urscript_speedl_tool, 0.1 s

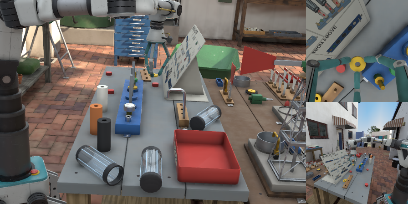R 33 490 1642, 0 100 0, -97 0 -23, 36, tips 0 -23 200, 22 13 199, -21 13 199. Base. Camera 574, 2 36 93, 100 -6 0

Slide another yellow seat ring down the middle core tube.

speedl(in_tool([0.146, 0.104, -0.139, 0.00, 0.00, 0.00]), a=5)
rq_move(224)
set_thumb([0.000, 0.000, 0.000])
set_index([0.000, 0.000, 0.000])
set_middle([0.000, 0.000, 0.000])
set_base([0.000, 0.000, 0.00])
